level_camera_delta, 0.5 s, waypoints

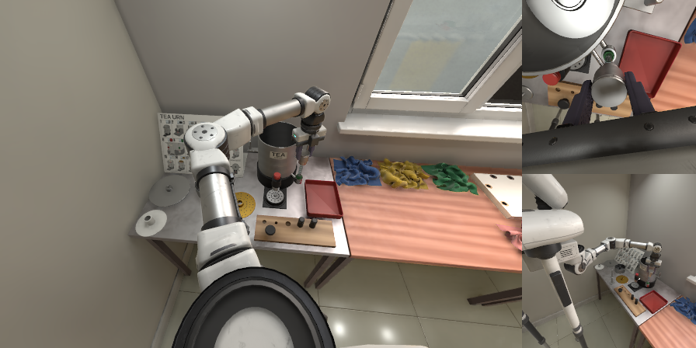R 170 500 550, 1 100 0, 93 0 36, 41. Base. Camera 743, 0 74 67, 100 0 0

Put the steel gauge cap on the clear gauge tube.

R501500500500629501495 B500500500
